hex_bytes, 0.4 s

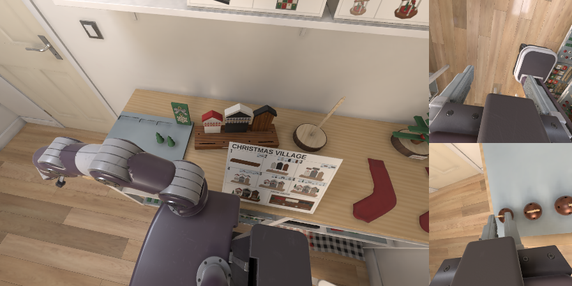R -608 761 358, -11 83 54, 95 24 -18, 17. L -431 623 -452, 0 100 0, 17 0 98, 94. Base. Head -80 59. Camera 831, 0 86 52, 100 0 0

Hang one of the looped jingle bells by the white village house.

8AB7C06D780B7CE7DFD9A800800800800800800000800800800800800
